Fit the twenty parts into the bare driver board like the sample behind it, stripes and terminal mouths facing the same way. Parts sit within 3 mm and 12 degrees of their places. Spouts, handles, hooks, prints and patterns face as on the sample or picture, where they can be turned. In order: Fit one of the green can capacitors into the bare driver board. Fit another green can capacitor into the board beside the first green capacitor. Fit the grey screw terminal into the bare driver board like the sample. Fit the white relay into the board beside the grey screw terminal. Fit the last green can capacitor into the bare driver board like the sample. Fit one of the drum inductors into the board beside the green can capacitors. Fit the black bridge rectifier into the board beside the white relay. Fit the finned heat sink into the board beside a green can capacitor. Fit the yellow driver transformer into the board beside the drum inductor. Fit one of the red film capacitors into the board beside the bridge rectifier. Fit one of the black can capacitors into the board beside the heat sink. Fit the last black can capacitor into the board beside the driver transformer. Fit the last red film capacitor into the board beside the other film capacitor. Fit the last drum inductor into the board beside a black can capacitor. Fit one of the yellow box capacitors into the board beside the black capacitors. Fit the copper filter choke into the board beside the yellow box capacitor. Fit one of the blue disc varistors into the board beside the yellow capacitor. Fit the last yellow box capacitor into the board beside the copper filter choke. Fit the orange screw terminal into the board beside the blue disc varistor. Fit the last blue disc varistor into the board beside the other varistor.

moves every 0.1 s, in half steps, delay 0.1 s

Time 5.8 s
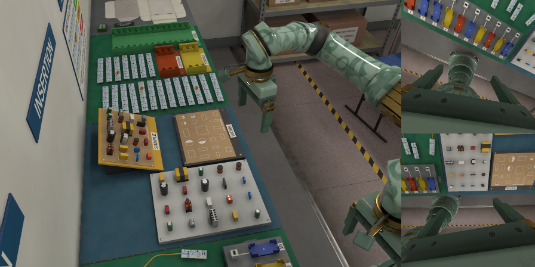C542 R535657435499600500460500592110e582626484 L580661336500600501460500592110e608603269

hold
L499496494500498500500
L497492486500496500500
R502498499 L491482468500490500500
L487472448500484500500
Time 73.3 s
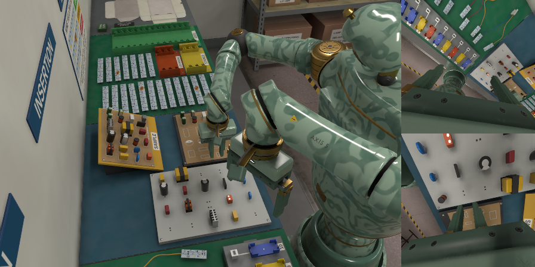C542 R513717456499600501402499480022e531653525 L528646361500600501433499575110e581595312

R522518433
R515528455
R510528475
R505522488
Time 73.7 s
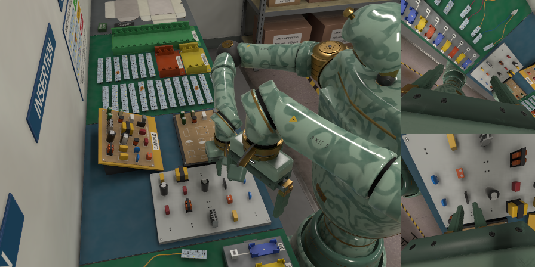C542 R518721441499600501402499480022e524656512 L528647361500600501433499575110e581595312

R501512498
hold
hold
hold
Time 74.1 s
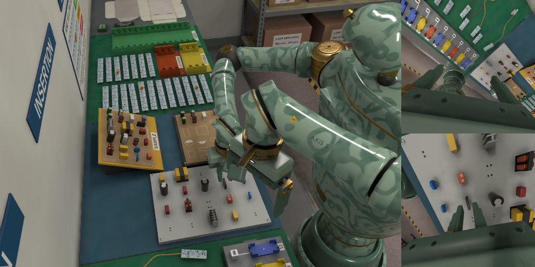C542 R518724440499600500402499480022e524658510 L528646361500600501433499575110e581595312

R502510500
R502522500
R500526500
R500524500
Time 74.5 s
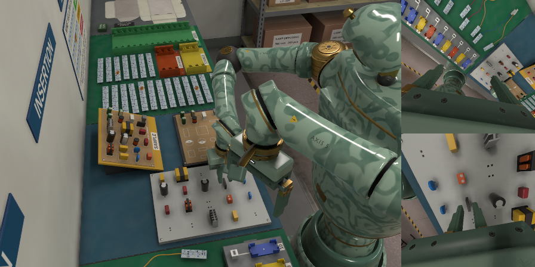C542 R518726440499600500402499480022e524660510 L528647361500600501433499575110e581595312

R500516500
R502508500500500500478
hold
hold
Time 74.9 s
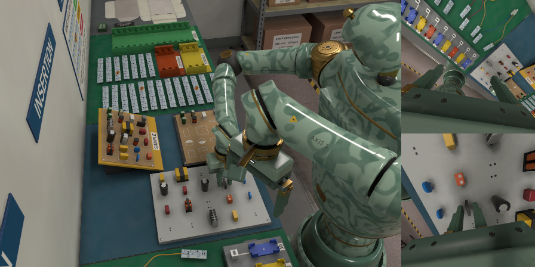C542 R518730440499600500402499480013e525662510 L528646361500600501433499575110e581595312

hold
R500498500
R500490500
R500480500
R500464502
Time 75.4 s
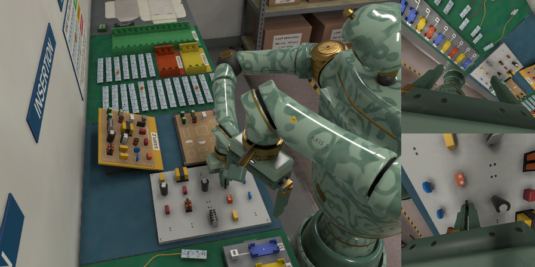C542 R518730440499600500402499480005e525662510 L528647361500600501433499575110e581595312

R501448506500502500500
R497440530500510500500
R496446559502522500500
R494466584502538500500
